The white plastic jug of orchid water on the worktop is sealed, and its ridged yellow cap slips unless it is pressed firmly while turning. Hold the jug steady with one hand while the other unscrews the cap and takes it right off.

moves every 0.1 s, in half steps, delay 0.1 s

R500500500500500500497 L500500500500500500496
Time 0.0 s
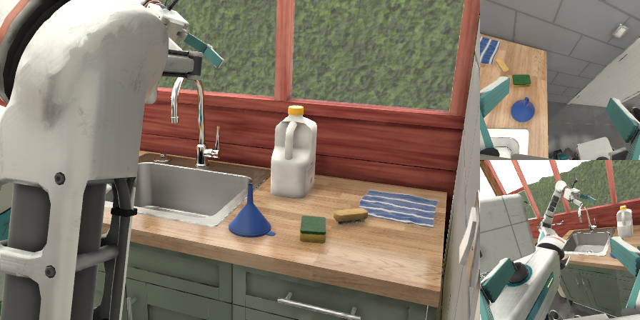C519 R465518378479511597597513519144e462591295 L478538540564551442445478419144e380567567

R506506505500502500500 L507504507502496503500
R516516516500504500492 L520510518503492508488
R530532533499508498500 L538518534504484517500
R546546549501512497494 L559526551507476524490
R562562566501518497500 L579536569511466534500
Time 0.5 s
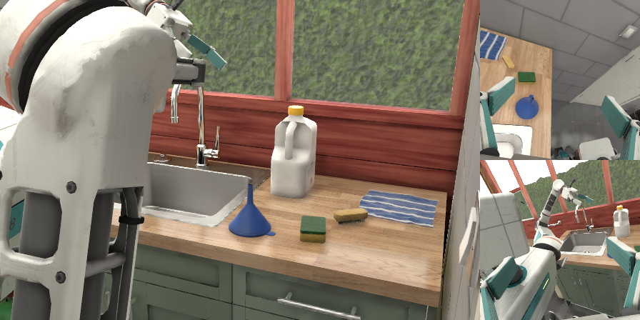C519 R468521381482511598598512517132e462593296 L482540544564556447451476416128e381564567

R575574577501522497493 L594542584513458537489
R582582584499524496500 L602548592517452539500
R585586589499524496494e501556533 L606550597517448539490
R587586591499526496500e502556538 L609550600518444536500
R587588591499526496494e501556540 L609550600520442532490
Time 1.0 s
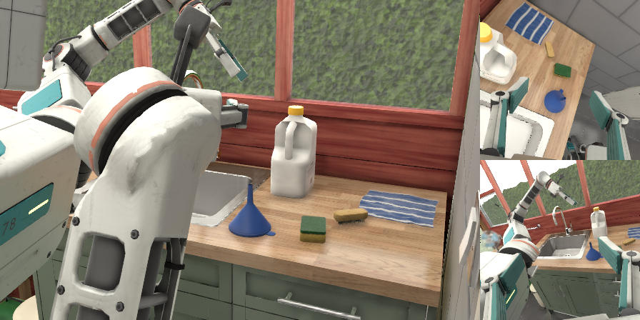C519 R483536397497511599599510502117e462602300 L501549561558576472485476404099e392546565

R587588591499526496500 L609550600520442530500
R587588591499526496493 L608548601523440526493
R588588590499526496500 L602546595523444523500
R588588590499526496494 L589540584520450518497
R588588590499526496500 L572532567518460512500
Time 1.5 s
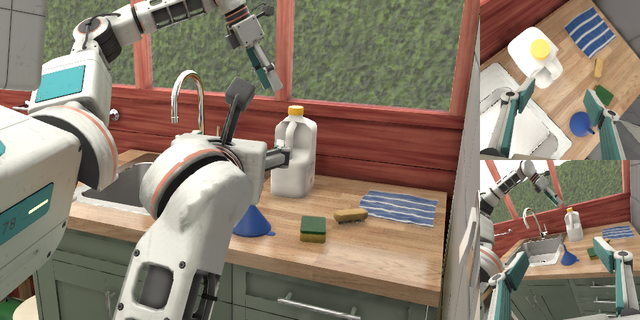C519 R501554416514512598599507485100e463613309 L523559581545589504528491404077e414530561

R587588591499526496494e501546562 L554522550515468507500
R587588591499528496500e500546568 L534514532509478503500
R587588591499528496493e498544572 L520506518506488501500
R587588591499528496500e496540575
R587588591499526496494e495538581
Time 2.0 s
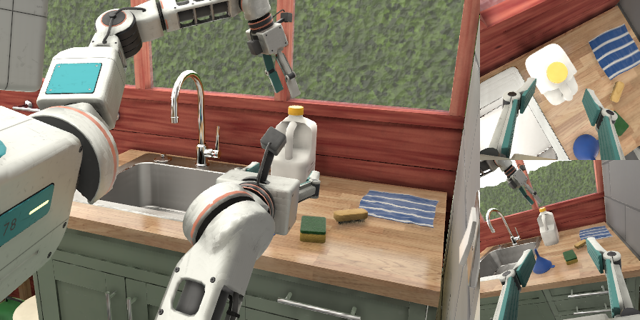C519 R519572435532511594594504467085e463622321 L532563589538591518545500410077e428525557

R587588591498526497500e492536588 L500500500
R588590590498526497496
R582584584498526497500
R571574572499524496500
R557558558501520497500
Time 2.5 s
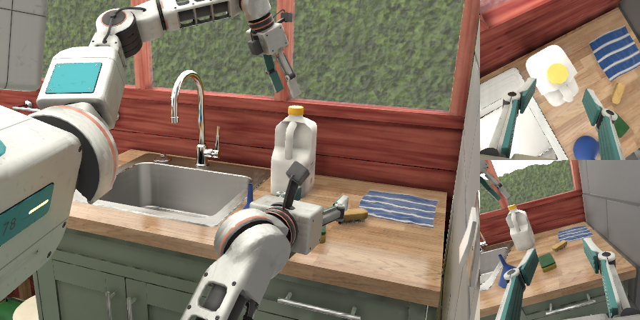C519 R536589453548511587588501452075e462629339 L532563589538591519545500411077e428525557

R545546544499514498500
R529528528499510498500
R517516515500506500497
hold
hold
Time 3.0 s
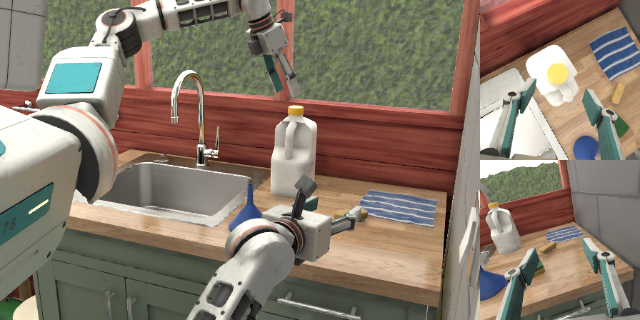C519 R543596460555510583584500445072e460631349 L532563589538591519545500411077e428525557

hold
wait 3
L506512505500500500496
L511526509500500500489
L521544517
L526554521500500500495e522534519
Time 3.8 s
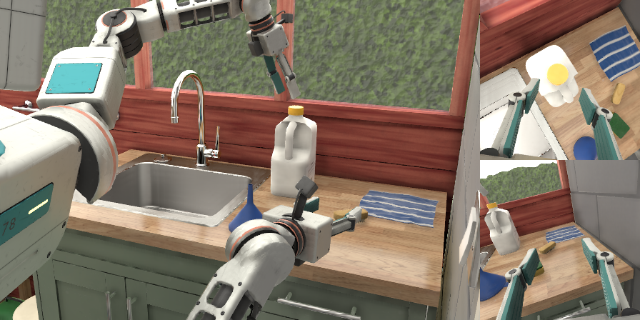C519 R543597460555510583583500445072e460631350 L532564590538591519545500411067e429526557

L527556522
L524552520
L519542516
L513530513
L507518507
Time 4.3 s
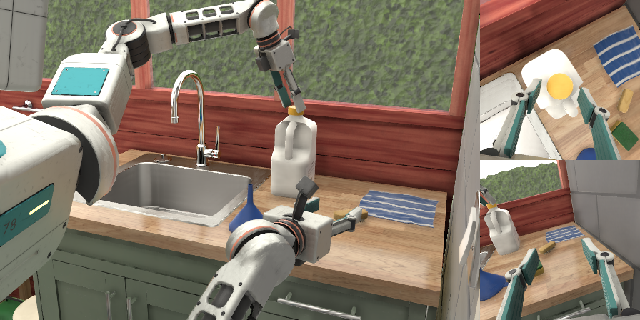C519 R543597460555510583583500445072e460631350 L537575594538591519545500411062e433532560

L505510504500500500497
hold
L500502500500500500460
L500500500500500500460
L500500500500500500460
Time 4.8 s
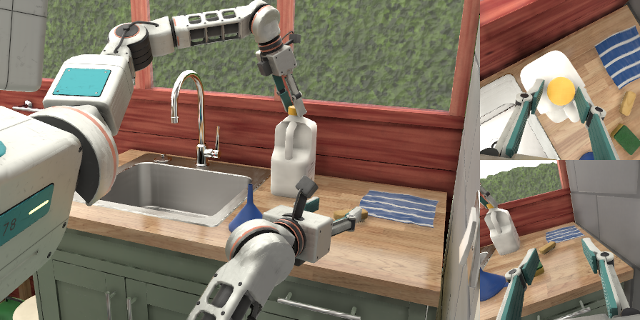C519 R543597460555510583583500445072e460631350 L538577595538591519545500411043e434533561

L500500500500500500490
L500500500500500500490
L500500500500500500490
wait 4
L500490500
L501480497
L501464497
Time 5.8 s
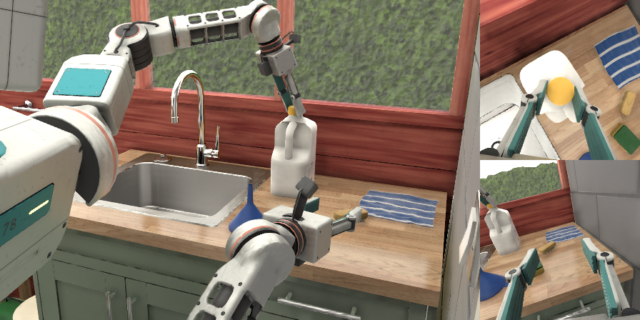C519 R543597460555510583583500445072e460631350 L538577595538591518545500411042e434533561

L501444494
L501424487
L500408476
L503406452504502495500
L510426430503504498500
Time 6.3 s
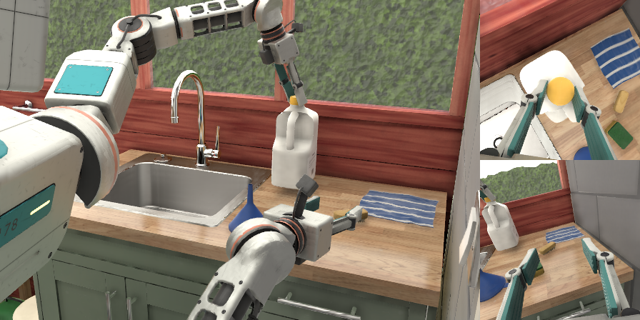C519 R543596460555510583583500445072e460631350 L539568593537591518545500411042e436529558

L520448402502508499500
L526466378501510497500
L527478363499510498500
L530484356498512497500e512480482
L530486353499512498500e519480478
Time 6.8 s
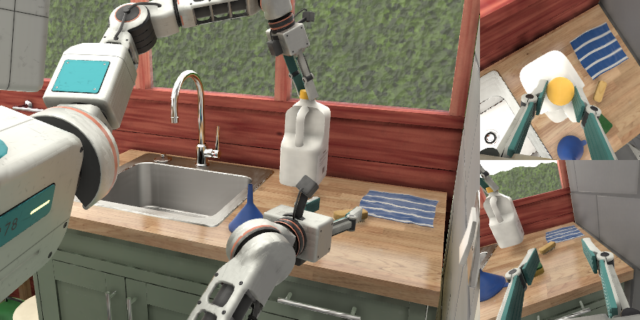C519 R543597460555510583583500445072e460631350 L544562572538591517540500408042e437522552

L530486353501512497500e522478473
L530484353501512497500e528474466
L530484353501512497500e532470459
L530484353501512497500e536470453
L529486352499512498500e544480458
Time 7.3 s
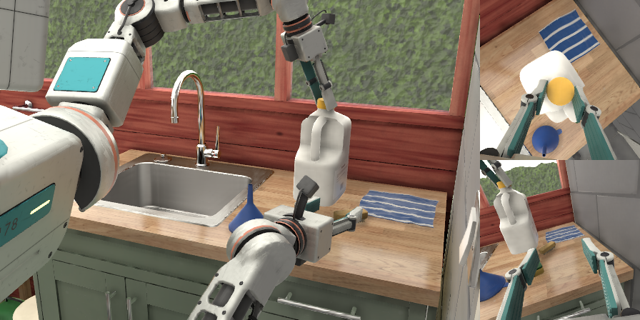C519 R544597460555510583583500445072e460631350 L552562543539591514533501406042e443517546

L530486353499510498500e551488461
L530486353499512498500e556494462
L530486356499512496500e559498462
L529486359499512496500e562504463
L526490371499510496500e560508464
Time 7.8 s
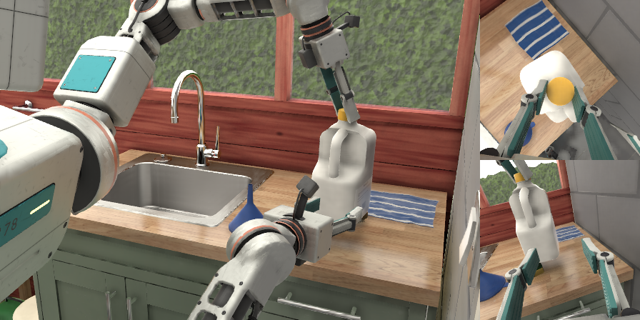C519 R544597460555510583583500445072e460631350 L559562513540591511526501403042e453515537

L522498388498508497500e556512469
L516506414499506498500e545514477
L510514440e530510484
L504522463501504497500e518510495
L499530481e511512505
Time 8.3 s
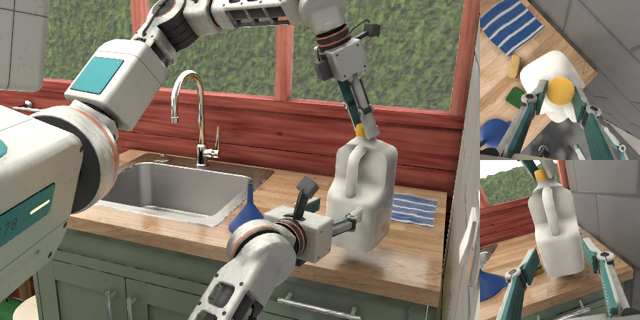C519 R544597460555510583583500445072e460631350 L563566494541591509521500402042e464517531

L497532492e507512510
L495532496e503512512
L496526498e504510509
L495520496e503508508
L495512496e502506506
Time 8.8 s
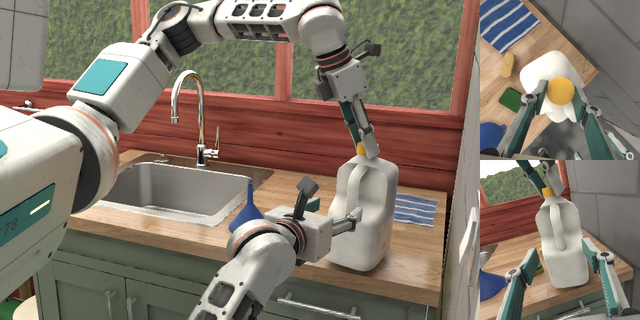C519 R544597460555510583583500445072e460631350 L564575492541591509520500402042e466520533

L495504496e499502503
L494496499e498500501
Le499498498
hold
hold
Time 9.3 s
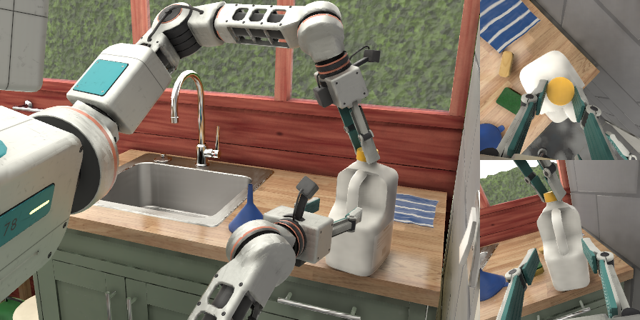C519 R543597460555510583583501445072e460631350 L564577492541591508520500402042e467521534

hold
R509500516500500500494
R520504530e514474517
R519504531e525460497
R512502518499500498500e531450471
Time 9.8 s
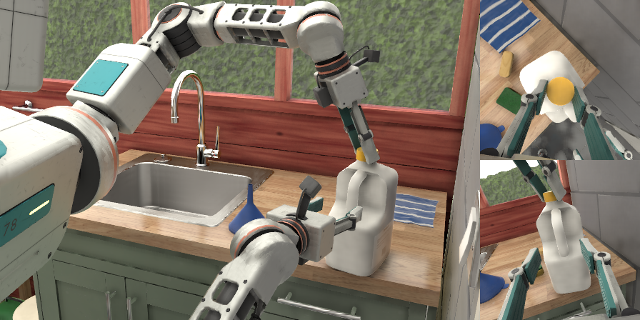C519 R545598463555510583583501445066e460630351 L564577492542591508520500402042e467521534

Re535446452
R502498499e535440449
Re534438450
Re532434454
R505498507500500500493e528436471
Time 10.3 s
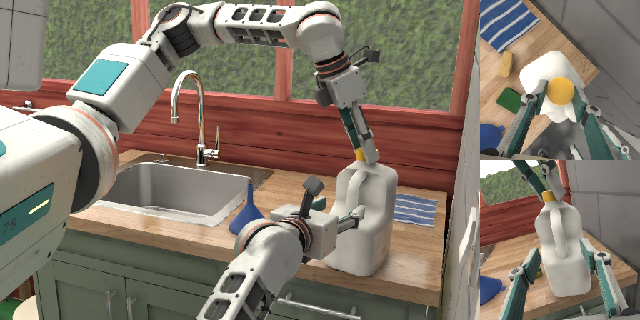C519 R547598464555510583583500445066e467620344 L564577492542591509520500402042e467521534

R524504535e525440515
R539508561
R545510573
R544508567e513444576
R535504554e509448562
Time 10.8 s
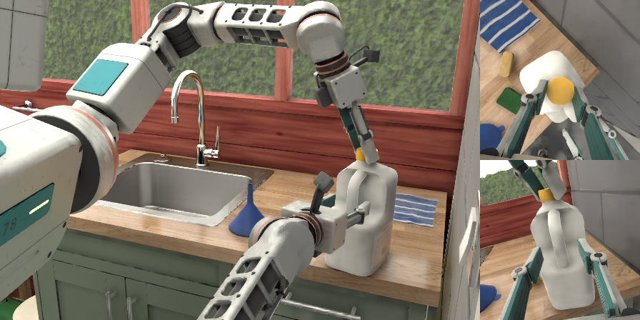C519 R553600473555510583584500445059e472608347 L564577492542591509520500402042e467521534

R526502538e506458547
R515500521e503478529
Re500490514
R502498503
R501496502500500500460
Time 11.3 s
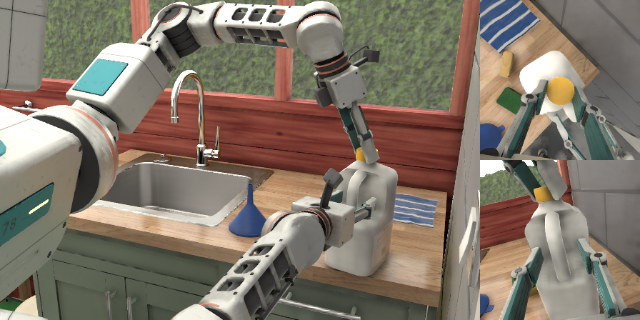C519 R557600479555510583583500445059e473601356 L564577492542591509520500402042e467521534

R498498501500500500460
R498498501500500500460
R497498499500500500460
hold
hold
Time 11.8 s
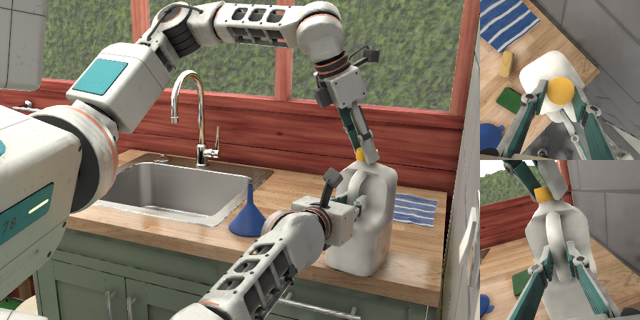C519 R557600480555511583583500445021e473601357 L564577492542591509520500402042e467521534

hold
hold
L500504500500500500519
L500500500501502502500
L500500500506518505500
L500500500515538511500
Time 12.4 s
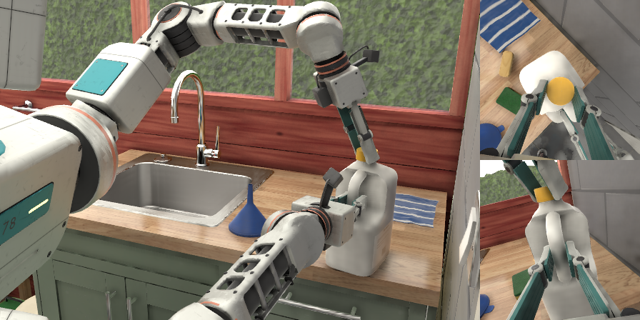C519 R557600480555511583583500445021e473600356 L564577492542591509520500402043e467521534

L500500500524562517500
L502500499530584523500
L503500501533600526500
L503500501532612529500e530512477
L503500501529616528500e534518479
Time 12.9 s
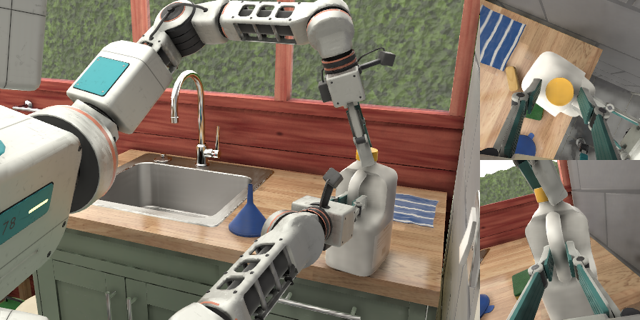C519 R557600480555511583583500445021e473600356 L564577492534594507476516404061e469520530

L502500499526620528500
L502498499524622527500e536520475
L502498499521624527500
L503500501517624525500e541518467
L503500501513624525500e539524468
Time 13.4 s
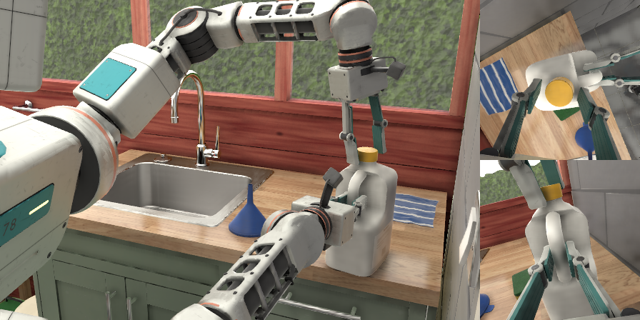C519 R557600480555511583583500445021e473601356 L565577492518598503411518458061e476524525

L502500499509618523500
L502500499505610521500e535522466
L502500499502596518500
L500500500499578513460e526514475
L500500500498552508460
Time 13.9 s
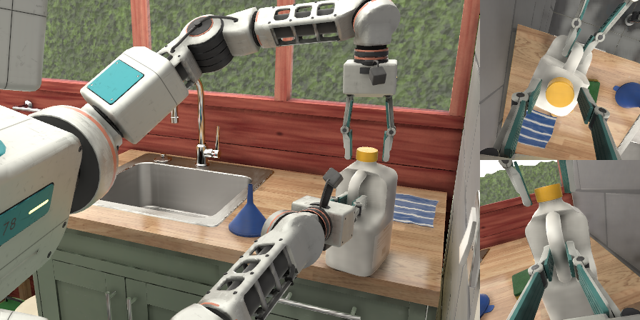C519 R557600480555511583583500445021e473601356 L565577492504600501407503536061e484528518

L500500500501526504460
L500500500501510502460
L500498500500504500490
L498498501500502500490
L498500501500496500490
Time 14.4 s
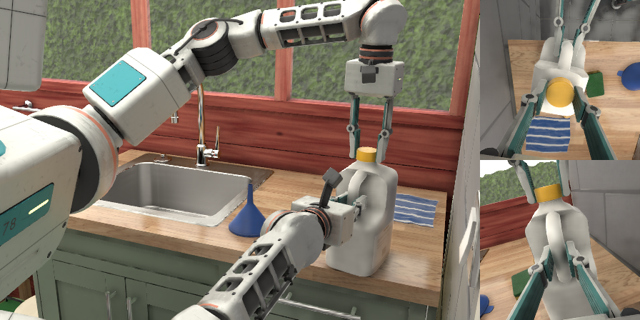C519 R557600480555510583583500444021e473601357 L565577492500600500417500555041e486529515

L498504501501458502500
L498506501501412502500e501508504
L500508500501376502500
L498508501500360500500
L500508500500356500500
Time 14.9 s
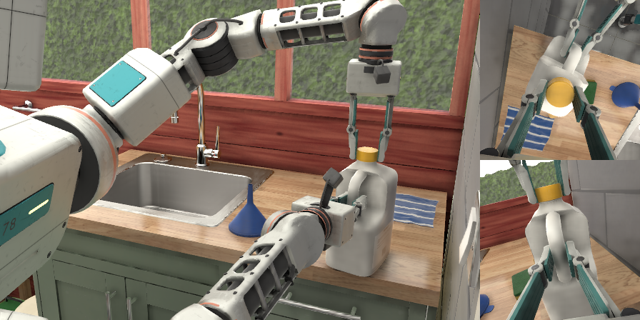C519 R557600480555510583583500445021e473601356 L565577492500600500402500521041e486529516

L500508500500354500500e503508508
L500508500501354502500
L500508500501352502500
L500508500500352500500
L500508500500352500500e503508508
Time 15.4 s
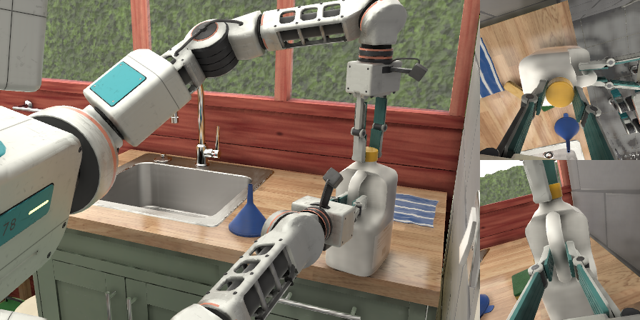C519 R557600480555510583583500445021e473601356 L565577492500600500430500428041e486530516

L500508500500352500500
L500508500500352500500
L500508500500354500500
L500508500500354500500e505506504
L500508500500354500500e503510508
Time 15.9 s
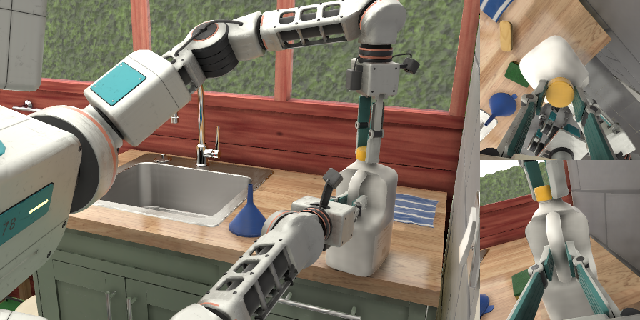C519 R557600480555510583583500445021e473601356 L565577492501600500525500403041e486530516

L500508500498352501500
L500508500498352501500
L500508500500352500500
L500506500500352500500e505506504
L500504500500352500500
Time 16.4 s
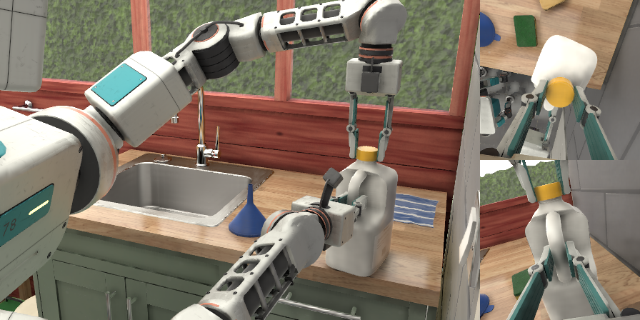C519 R557600480555511583583500445021e473601356 L565577492500600500596500472041e487531516

L500502500500352500500
L498498501500354500500e503508505
L498496501500354500500
L498494501500354500500
L500492500500354500500
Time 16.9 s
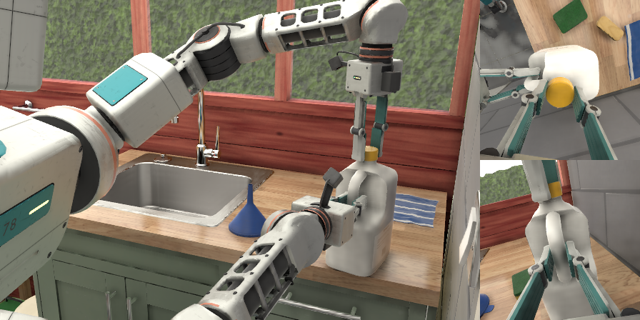C519 R557600480555511583583500445021e473601356 L565577492500600500574500568041e487532517

L500490500500360500500
L499494498500398500500e501506502
hold
hold
L500500500
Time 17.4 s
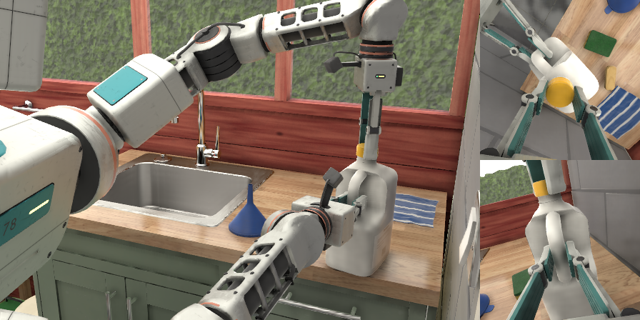C519 R557600480555511583583500445021e473601356 L565575492500600500500500600041e487532517

L500500500
hold
hold
L499486498
L497472499
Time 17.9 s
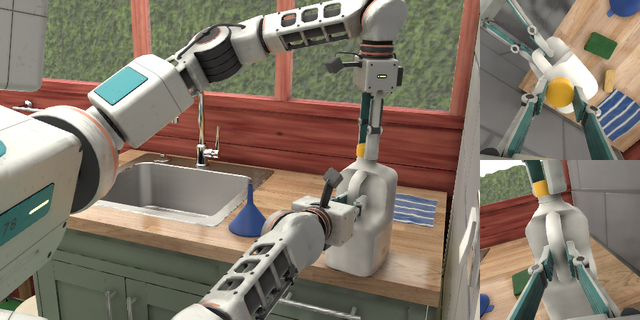C519 R557600480555511583583500445021e473601356 L565575492500600500497500600041e488532517

L487456502500508500500
L473454506500522500500
L441466516500548500500
L408486524500574500500
L381504531500596500500e417496623
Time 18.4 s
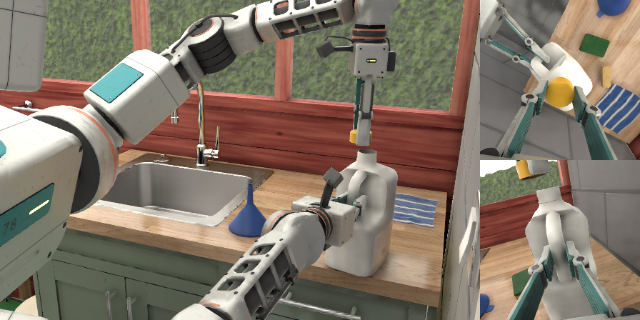C519 R557600480555511583584500445021e473601356 L560568494500600500513500599041e484528517

L367518533501606502500e412510626
L369530532499608503500e418526617
L377544529499604503500
L394562526499598503500
L411578522501590504500
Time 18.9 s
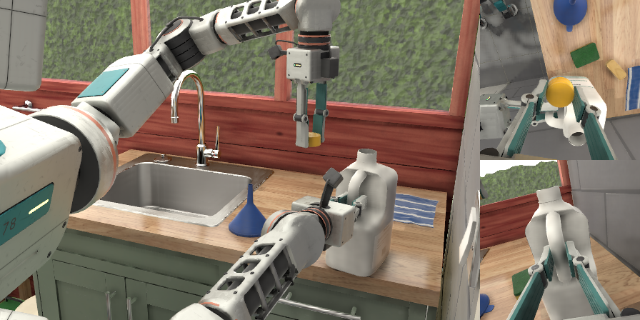C519 R557600480555511583583500445021e473601356 L535573500501600500575499566041e467530542

L431598516502580503500
L447616512501570502500
L466634507498560501500e488580550
L481650504498554501500e497582541
L491660501498548501500e503580532
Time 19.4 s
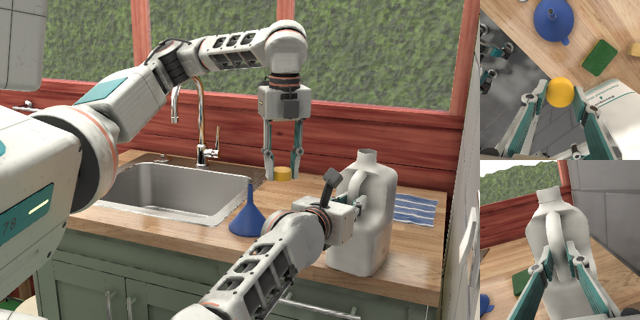C519 R557600480555511583583500445021e473601356 L523595503500600500598500519041e459543556

L496662501500546500500e505574525
L497652499500540500500
L497636499499534498500
L497606499499522498500
L497574499499512498500
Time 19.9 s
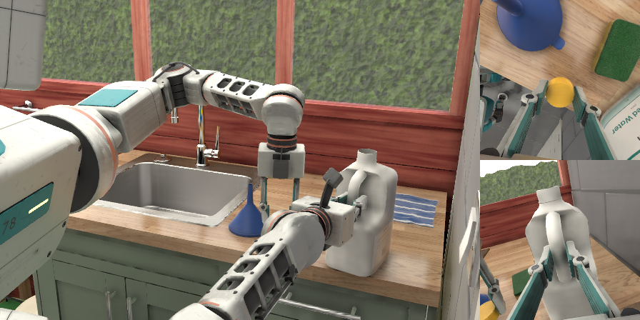C519 R557600480555511583583500445021e473600356 L522626503499600501599501489041e461556560

L499546498
L499528498
L500514500
hold
hold
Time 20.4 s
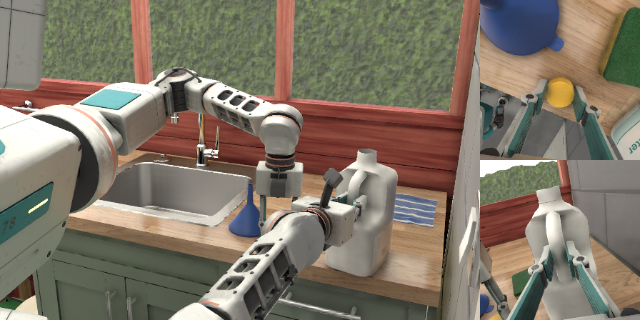C519 R557600480555511583583500445021e473600356 L522634503500600500599500486041e461560561

L500500500500500500522
L500494500
L500478500
L500456500
L500426500500504500500
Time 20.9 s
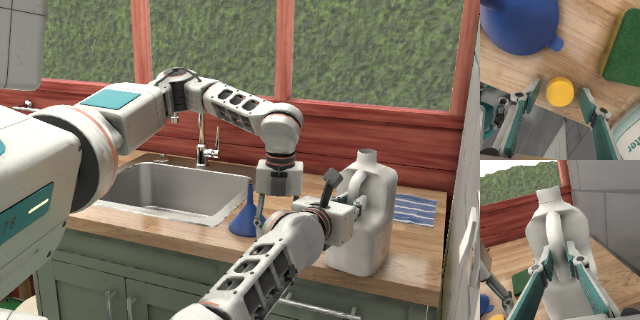C519 R557600480555511583583500445021e473601356 L522633503500600500599500486064e461559561

L498402501500508500500
L500378500500514500500e490456492
L500360500500522500500e491446487
L500348500501526502500e495436479
L499342498501530502500e494426473
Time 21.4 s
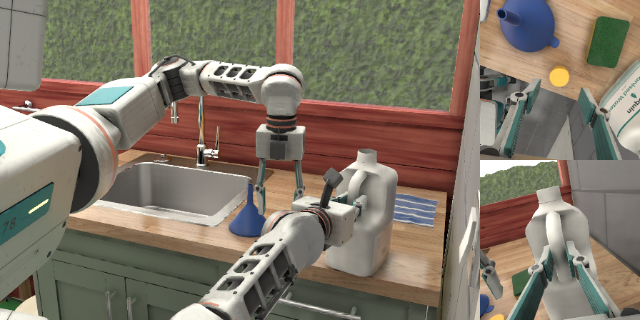C519 R557600480555510583583500445021e473601356 L522611503501600500597499477064e459553560

L502344496502534499500e493418466
L508350494502538496500e494416460
L525364490504544492500e498420455
L540382485507552488500
L565406478511562480500
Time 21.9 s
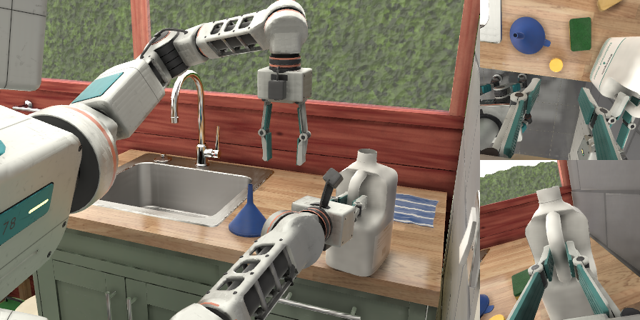C519 R557600480555510583583500445021e473601356 L525580502503600501588498453064e458537553

L586428470515570473500
L610450463521580466500
L624468458524586461500e539480454
L628484456529582461500e542494462
L619498462530574465497e542506469
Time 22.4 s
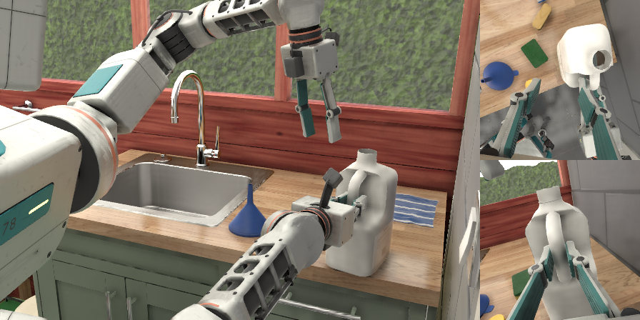C519 R557600480555510583583500445021e473601356 L544568496524597506551493414064e463526542

L598516474525554473500
L575534485516536481495
L552544494
L534546501
L521538503501504497500
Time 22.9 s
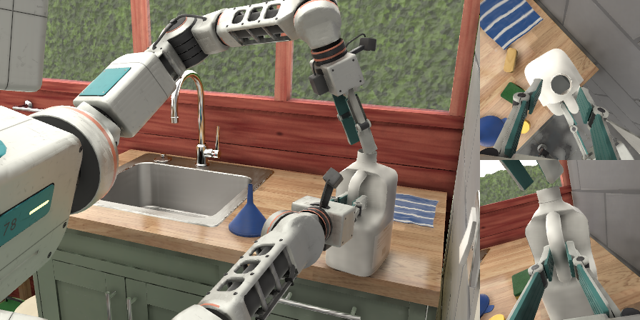C519 R557600480555510583583500445021e473601356 L562572492540591509522500402059e470528537

L514530503501502497460
L507518503499500498460
L501508502500500500460
L501506502500500500490
L501506502500500500490
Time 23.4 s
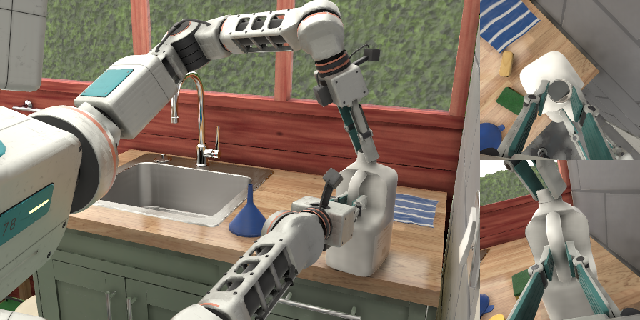C519 R557600480555510583583500445021e473601356 L564576492541591509520500402037e471530538

L501506502500500500490
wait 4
R500498500500500500540
R500498500500500500540
R500498500500500500540
R500498500500500500540
R502504499498500501526
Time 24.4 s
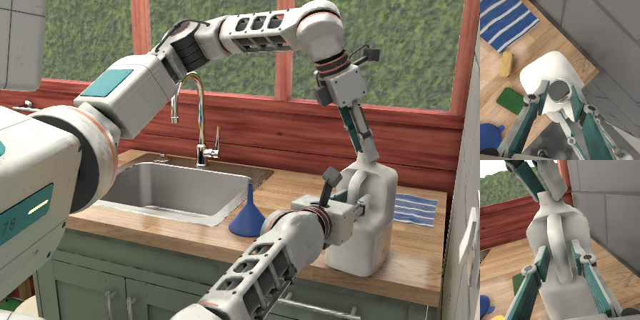C519 R557600480555510583583500445049e473601356 L564576492542591508520500402037e471530538

hold
R496500491
R485496474
R469494451 L501502502
R456490428 L501492502
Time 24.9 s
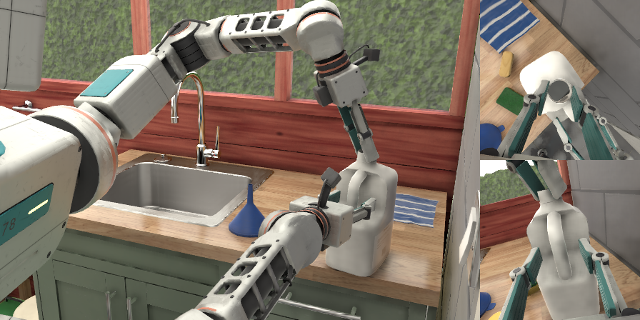C519 R555600477555511583583500445062e473602355 L564576492542591508520500402037e471530538

R449490421 L501478504
R450488423 L499460506
R457488437 L498440508500498500500
R464490452 L493418512
R472490466 L489412522500498493500e480476499
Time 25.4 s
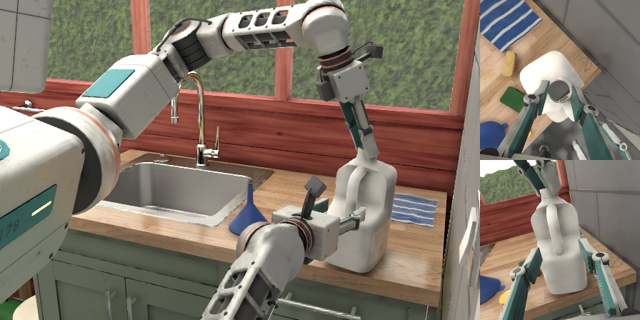C519 R547598463555511583583500444062e471612338 L564574494538592509520501402037e471529537

L481414547500496493500
R493504493 L477440579499494496500
L470460605501492497500
L465472619499490496500
L461480631499490496500e447536571
